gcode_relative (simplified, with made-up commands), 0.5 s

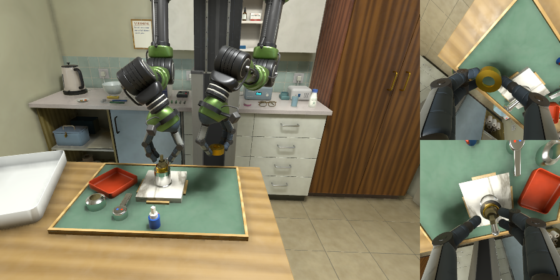R 518 -148 1004, -1 -8 -100, -10 -99 8, 29, tips 0 -24 145, 12 22 147, -12 22 147. L 517 8 1037, -7 8 -99, 64 -76 -11, 33, tips 0 25 144, 12 -25 146, -12 -25 146. Base. Camera 1117 4 1343, -90 -2 -43, -3 100 2

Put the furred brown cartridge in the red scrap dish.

T1 G91 G1 X0.1 Y-0.4 Z-6.9 A0.0 B0.0 C0.0 S12.4
T1 M100 (thumb) 0.0 7.2 0.0
T1 M100 (index) 0.0 -6.6 -0.1
T1 M100 (middle) 0.0 -2.8 -0.4
T2 G91 G1 X0.0 Y0.0 Z0.0 A0.0 B0.0 C0.0 S18.5
